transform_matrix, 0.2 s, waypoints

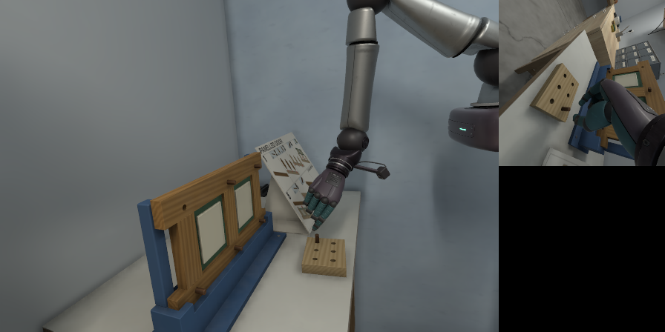R 475 185 79, 45 -1 -89, 2 100 -1, 11, tips 15 29 125, 15 65 125, 7 43 74, -10 40 66, -21 39 59. Base. Camera 367 836 377, 39 -90 -21, -92 -38 -9
matrix: -0.891 0.021 0.453 0.475 0.016 1.000 -0.014 0.185 -0.453 -0.005 -0.891 0.079; gripper: 0.011; thumb: 0.015 0.029 0.125; index: 0.015 0.065 0.125; middle: 0.007 0.043 0.074; ring: -0.010 0.040 0.066; little: -0.021 0.039 0.059
base: 0.000 0.000 0.000

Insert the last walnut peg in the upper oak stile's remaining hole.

matrix: -0.889 0.021 0.458 0.475 0.019 1.000 -0.009 0.184 -0.458 0.000 -0.889 0.066; thumb: 0.015 0.028 0.125; index: 0.015 0.065 0.126; little: -0.021 0.040 0.059
